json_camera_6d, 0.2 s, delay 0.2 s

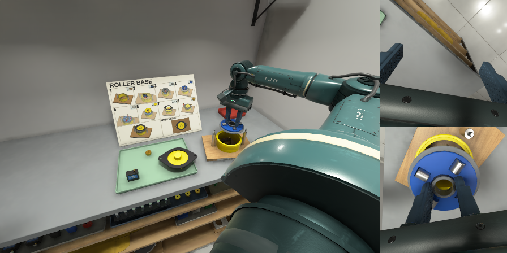R 176 -18 636, 0 82 57, -76 -37 54, 32. L -372 74 193, 0 82 57, -67 42 -61, 110. Base. Head -48 35. Camera 496, 0 -82 -57
{"right": {"position": [0.176, -0.018, 0.636], "rotation": [-0.655, 0.432, -0.619, -0.755, -0.372, 0.540], "gripper": 0.032}, "left": {"position": [-0.372, 0.074, 0.193], "rotation": [0.741, 0.384, -0.550, -0.671, 0.424, -0.608], "gripper": 0.110}, "base": [0.000, 0.000, 0.000], "head": [-0.835, 0.609]}

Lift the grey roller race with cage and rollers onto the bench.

{"right": {"position": [0.185, -0.030, 0.632], "rotation": [-0.655, 0.433, -0.619, -0.756, -0.370, 0.541], "gripper": 0.000}, "left": {"position": [-0.372, 0.075, 0.193], "rotation": [0.742, 0.384, -0.550, -0.671, 0.424, -0.608], "gripper": 0.110}, "base": [0.000, 0.000, 0.000], "head": [-0.835, 0.609]}
